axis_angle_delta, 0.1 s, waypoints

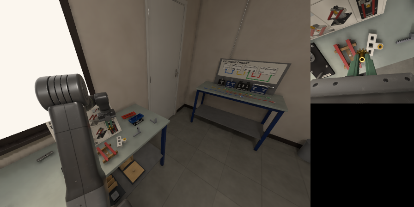R 564 -250 182, 0 0 -100, -20 -98 0, 13. Base. Camera -103 -65 712, 62 -61 -49, -70 -72 0

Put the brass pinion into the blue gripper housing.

position: 0.0 0.1 0.0; rotation: -0.11 -0.08 -0.99 0.4; gripper: 0.0
base: 0.9 -11.9 0.0
